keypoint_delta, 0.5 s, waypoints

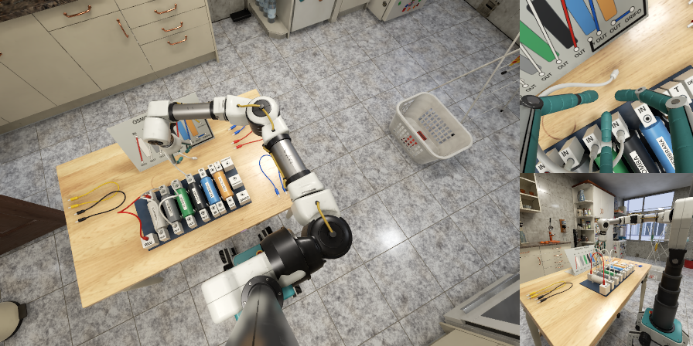R -350 955 462, -4 98 21, 81 16 -57, 27, tips 0 -19 200, 17 10 199, -17 10 200. Base. Camera 1123, 0 93 36, 100 0 0

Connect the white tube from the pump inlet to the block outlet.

R540588515450479514446500503t500500500i500500500m500500500 B500500500
